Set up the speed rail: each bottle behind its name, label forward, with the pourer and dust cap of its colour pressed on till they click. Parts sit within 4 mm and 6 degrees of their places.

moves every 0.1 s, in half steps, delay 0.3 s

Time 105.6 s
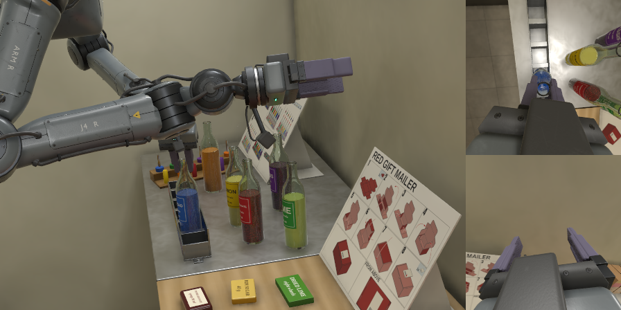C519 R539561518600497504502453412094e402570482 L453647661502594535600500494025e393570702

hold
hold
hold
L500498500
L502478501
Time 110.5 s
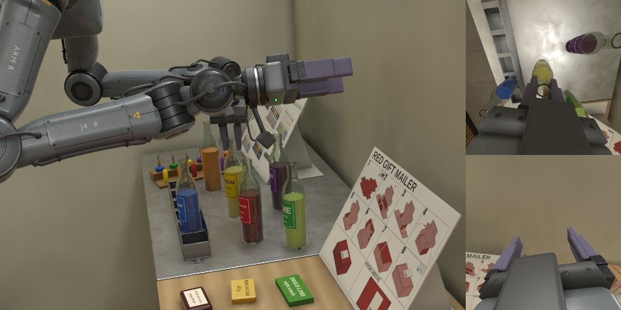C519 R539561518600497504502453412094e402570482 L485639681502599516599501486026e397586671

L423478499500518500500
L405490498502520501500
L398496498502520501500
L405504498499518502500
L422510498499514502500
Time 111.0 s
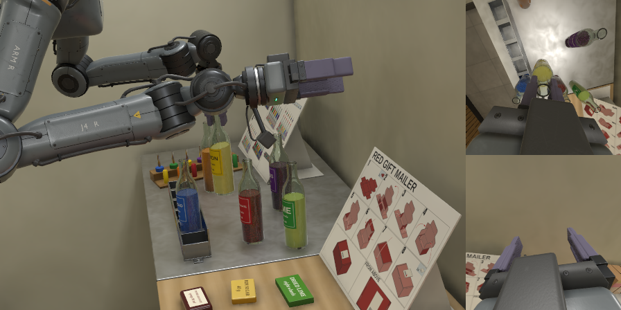C519 R539561518600497504502453412094e402570482 L473623680505599516595500470026e384581678

L451512499500510500500
L474512501500508500500
L491508501
hold
hold
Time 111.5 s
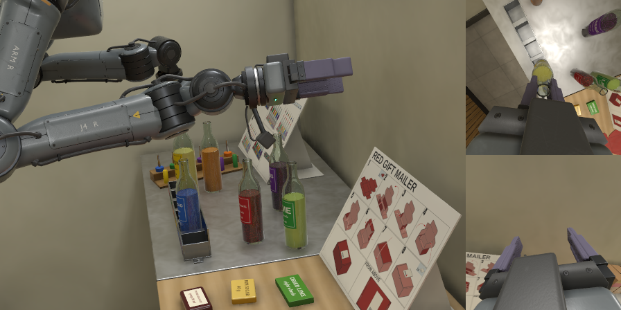C519 R539561518600497504502453412094e402570482 L451625680508598516590500456026e360573668

hold
hold
L501516498
L499538497
L499554497
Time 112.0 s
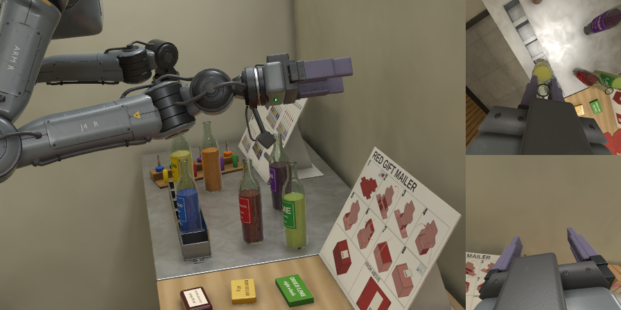C519 R539561518600497504502453412094e402570482 L450627680508599515589500454026e359573665

L500558500
L500554500
L500544500
L500532500
L500520500
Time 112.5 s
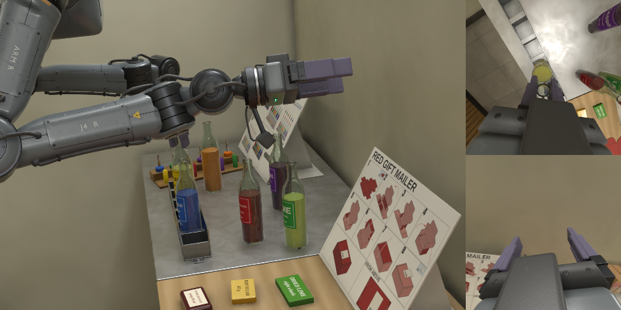C519 R539561518600497504502453412094e402570482 L450638680508598516589500454026e361576650

L498512499
L499506502499500502500
hold
hold
hold
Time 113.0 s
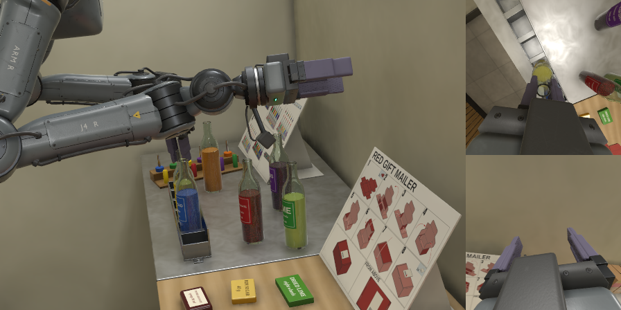C519 R539561518600497504502453412094e402570482 L449647680508599515589500454026e365577638

L500502500500498500518
L500502500
hold
hold
hold
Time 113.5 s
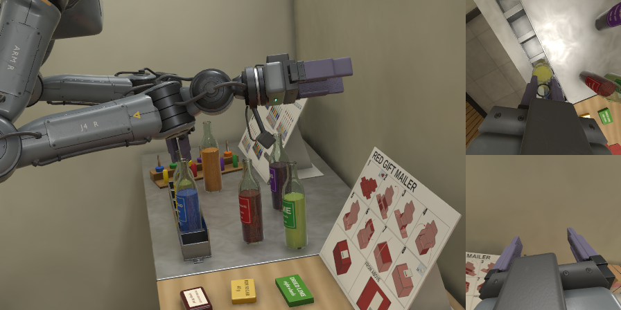C519 R539561518600497504502453412094e402570482 L450647680508599515589500455026e366578638

hold
L500496500
L500480500
L503464499500502500500
L508456497500506500500
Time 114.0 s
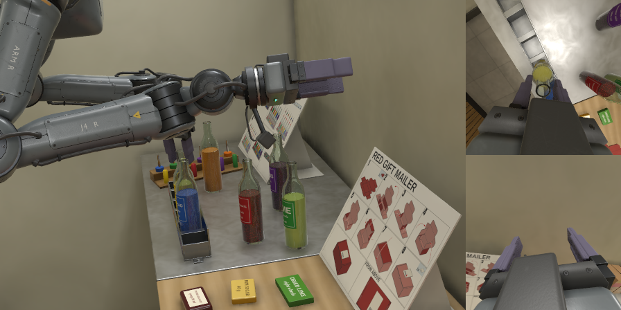C519 R539561518600497504502453412094e402570482 L450648680507599515589500455044e366578638

L516458491498510499500
L530472482498518499500
L545484472500526500500
L553490469500530500500
L555492467500532500500
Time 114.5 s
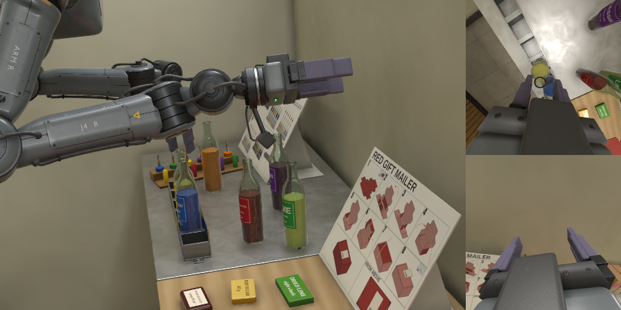C519 R539561518600497504502453412094e402570482 L451639679508599514587500451044e363577650

L557494464500534500500
L558496466500534500500
L558496464498534499500
L559494463498534499500
L557494464500534500500
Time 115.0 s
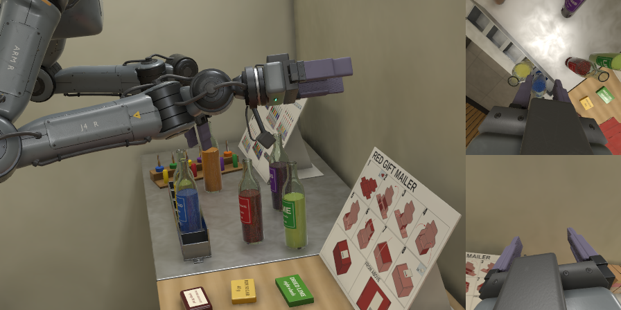C519 R539561518600497504502453412094e402570482 L465636670512599512570500428044e371580662

L558494466501534498500
L556496466500534500500
L554496465500532500500
L550500470498528499500
L539506476498524499500
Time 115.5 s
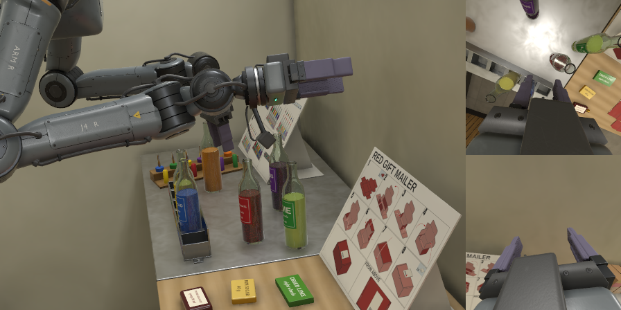C519 R539561518600497504502453412094e402570482 L482634661515599507543500410044e384585661

L526510482500516500500
L516512491501508498500
L508508497501504498500
L501502498
hold
